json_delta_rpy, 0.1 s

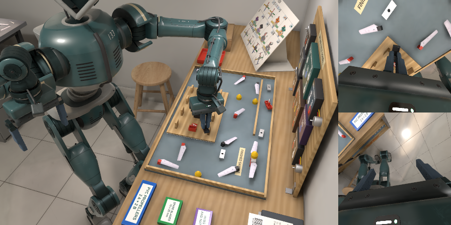R 280 -302 1060, 0 0 -100, 4 -100 0, 110. L 446 180 858, 0 1 -100, -57 -82 -1, 7. Base. Camera 910 -468 1589, -54 54 -65, 73 69 -3

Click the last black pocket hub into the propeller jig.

{"left": {"position": {"x": -17.9, "y": 14.9, "z": 3.1}, "rotation": {"roll": -0.1, "pitch": 0.4, "yaw": 11.9}, "grip": 0.00}}
